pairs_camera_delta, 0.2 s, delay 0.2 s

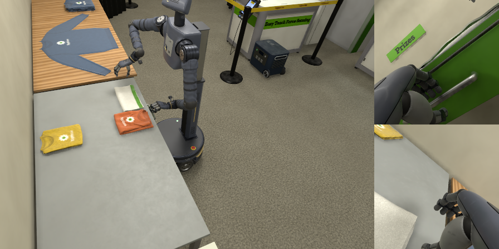R -502 -382 1933, -31 75 59, -86 4 -50, 65, tips 15 7 125, 21 87 125, 4 87 125, -13 87 122, -28 89 109. L -278 -107 1959, -79 60 12, 46 46 76, 27, tips 15 -26 124, 21 -69 125, 4 -68 125, -12 -69 122, -28 -71 109. Base. Camera 2026, 8 -72 -69

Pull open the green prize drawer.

R: position x=+0 y=+0 z=+0 grip=+1 thumb thumb_x=+0 thumb_y=+0 thumb_z=+0 index index_x=+0 index_y=+0 index_z=+0 middle middle_x=+0 middle_y=-1 middle_z=+0 ring ring_x=+0 ring_y=+0 ring_z=+0 little little_x=+0 little_y=-1 little_z=+0 | L: position x=+0 y=+0 z=+0 grip=-13 thumb thumb_x=+0 thumb_y=-7 thumb_z=+0 index index_x=+0 index_y=+6 index_z=+0 middle middle_x=+0 middle_y=+7 middle_z=+0 ring ring_x=+0 ring_y=+7 ring_z=+0 little little_x=+1 little_y=+7 little_z=+0 | base forward=+0 left=+0 turn_left=+0.0
